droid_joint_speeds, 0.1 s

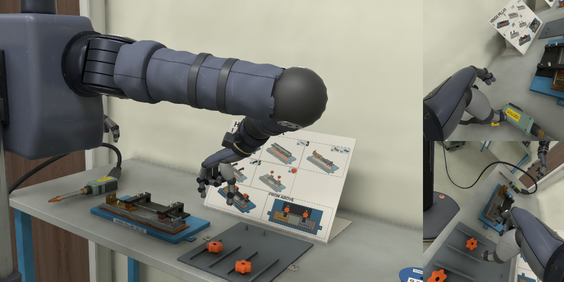R joints 75 75 -98 120 109 -51 -64, 358 -230 150, 0 0 -100, -8 100 0, 41, tips 15 8 124, 16 85 125, 6 44 75, -10 40 66, -22 40 59. L joints 59 90 -86 110 131 -24 -52, 448 348 169, 10 -27 -96, -78 57 -24, 74, tips 15 -2 125, 23 -91 125, 7 -91 125, -10 -40 66, -22 -39 59. Torso joints 837. Base. Camera -451 -894 535, 74 63 -23, 65 -76 3

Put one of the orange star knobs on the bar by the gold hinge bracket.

[-0.27, -0.12, -0.08, -0.19, -0.08, 0.24, -0.19, 0.69, 0.005, 0.047, -0.006, 0.005, -0.048, -0.005, 0.002, -0.005, -0.022, 0.000, 0.000, -0.012, 0.004, 0.000, -0.010, 0.00, 0.00, 0.00, 0.00, -0.01, 0.00, 0.01, 0.23, 0.000, 0.000, 0.000, 0.000, 0.000, 0.000, 0.000, 0.000, 0.000, 0.000, 0.000, 0.000, 0.000, 0.000, 0.000, 0.000, 0.000, 0.000, 0.00]
